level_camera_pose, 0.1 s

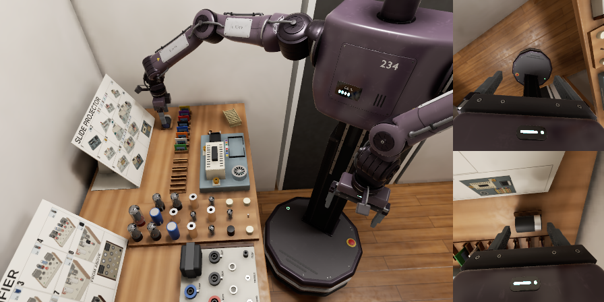R -325 803 1002, 0 100 0, -4 0 100, 78. L 309 667 388, 0 100 0, -85 0 52, 110. Base. Camera 864, -3 73 69, 100 4 0
R419701500500600500496500600078 L577667347500600500415500552110 B500500500

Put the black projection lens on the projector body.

R419704500500600500496500600078
